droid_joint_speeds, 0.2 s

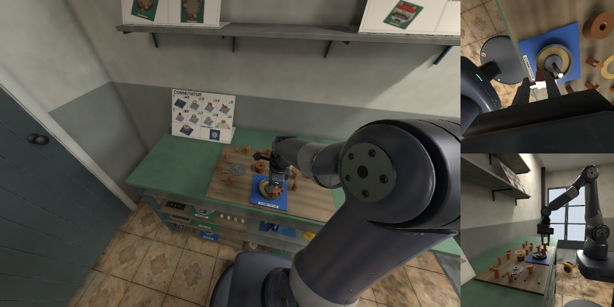R joints -13 18 106 0 55 103, 399 78 135, 0 0 -100, 100 -1 0, 31. Torso joints 513. Base. Camera 19 171 690, 68 15 -72, 22 -98 0

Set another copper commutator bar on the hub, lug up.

[0.01, 0.17, 0.07, 0.00, -0.24, -0.01, 1.00, 0.000, 0.000, 0.000, 0.00]
